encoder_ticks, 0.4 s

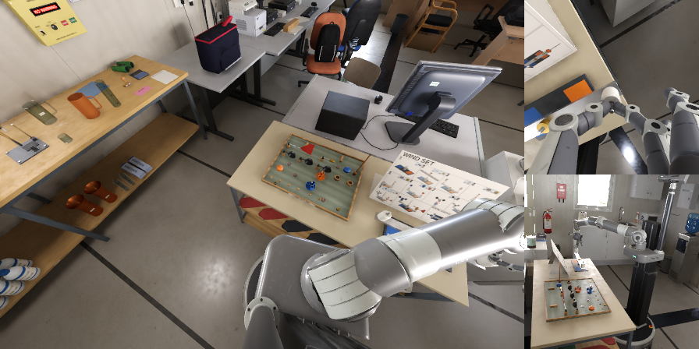R joints 54 77 -46 41 20 87 27, 329 -712 157, -3 -2 -100, -72 -70 3, 2, tips 0 -14 175, 30 95 176, 0 11 177, -30 103 173. Torso joints 870. Base. Camera 7 174 925, 52 14 -85, 25 -97 0
2659,2924,1520,2519,2279,3033,2360,2,0,-14,175,30,95,176,0,11,177,-30,103,173,870,0,0,2048

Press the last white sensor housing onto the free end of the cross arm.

2658,2927,1522,2521,2282,3026,2362,0,0,1,169,30,95,177,0,-12,166,-30,108,169,870,0,0,2048
